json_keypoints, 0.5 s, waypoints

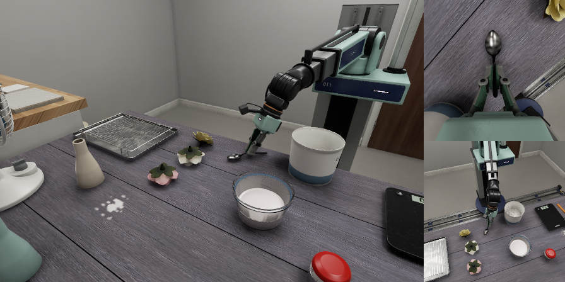R 676 -196 27, 32 -28 -91, -67 -74 0, 6. Camera 1318 62 442, -74 -47 -49, -54 84 -1
{"arm": {"points": [637.9, -162.0, 135.3, 684.5, -186.0, 26.6, 667.4, -205.1, 26.5]}}

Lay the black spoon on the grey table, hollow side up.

{"arm": {"points": [638.1, -162.1, 132.7, 682.7, -188.2, 23.9, 669.4, -203.0, 23.9]}}
